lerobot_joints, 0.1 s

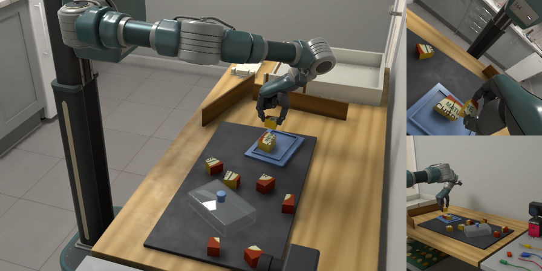R joints 93 10 -111 53 -50 103 45, 544 -27 92, 0 -1 -100, -100 6 0, 17, tips 15 24 124, 16 66 125, 7 45 63, -10 43 56, -22 42 51. Torso joints 661. Base. Camera 756 -1197 758, -28 80 -52, 94 33 0
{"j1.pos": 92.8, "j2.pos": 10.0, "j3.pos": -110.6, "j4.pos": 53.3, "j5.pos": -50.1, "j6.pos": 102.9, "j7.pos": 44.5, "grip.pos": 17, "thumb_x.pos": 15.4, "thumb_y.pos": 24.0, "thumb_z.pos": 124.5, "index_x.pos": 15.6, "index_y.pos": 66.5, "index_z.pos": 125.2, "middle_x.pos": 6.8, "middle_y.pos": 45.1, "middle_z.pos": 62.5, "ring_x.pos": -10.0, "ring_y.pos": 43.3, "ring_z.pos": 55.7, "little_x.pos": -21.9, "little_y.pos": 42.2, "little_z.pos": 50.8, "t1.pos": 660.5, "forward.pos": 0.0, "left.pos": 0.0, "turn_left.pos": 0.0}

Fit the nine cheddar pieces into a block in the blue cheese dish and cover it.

{"j1.pos": 91.0, "j2.pos": 8.0, "j3.pos": -110.2, "j4.pos": 49.5, "j5.pos": -49.4, "j6.pos": 101.0, "j7.pos": 46.9, "grip.pos": 2, "thumb_x.pos": 16.3, "thumb_y.pos": 35.4, "thumb_z.pos": 122.2, "index_x.pos": 16.3, "index_y.pos": 55.3, "index_z.pos": 123.0, "middle_x.pos": 6.9, "middle_y.pos": 44.3, "middle_z.pos": 63.0, "ring_x.pos": -10.1, "ring_y.pos": 43.6, "ring_z.pos": 55.5, "little_x.pos": -21.6, "little_y.pos": 42.2, "little_z.pos": 50.8, "t1.pos": 660.5, "forward.pos": 0.0, "left.pos": 0.0, "turn_left.pos": 0.0}
